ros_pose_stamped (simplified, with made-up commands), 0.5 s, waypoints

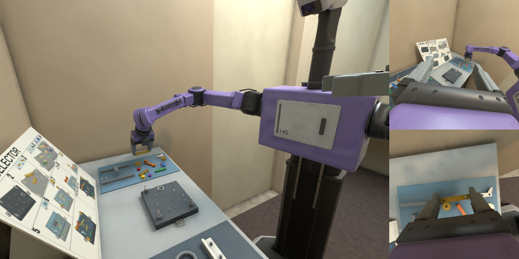R 491 -573 64, -6 -47 -88, -99 12 0, 69. L 446 144 402, 39 -92 -9, -92 -39 -3, 94. Base. Camera 822 230 429, -61 -73 -31, -76 65 -2
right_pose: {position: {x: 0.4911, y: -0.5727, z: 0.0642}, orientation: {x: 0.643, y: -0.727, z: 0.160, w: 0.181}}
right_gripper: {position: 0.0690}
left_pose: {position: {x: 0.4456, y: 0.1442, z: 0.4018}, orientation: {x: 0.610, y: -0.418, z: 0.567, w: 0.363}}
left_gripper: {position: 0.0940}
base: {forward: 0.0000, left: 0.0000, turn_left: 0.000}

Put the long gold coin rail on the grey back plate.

right_pose: {position: {x: 0.5459, y: -0.4088, z: 0.0807}, orientation: {x: 0.840, y: -0.486, z: 0.209, w: 0.124}}
right_gripper: {position: 0.0590}
left_pose: {position: {x: 0.4459, y: 0.1450, z: 0.4015}, orientation: {x: 0.610, y: -0.417, z: 0.567, w: 0.363}}
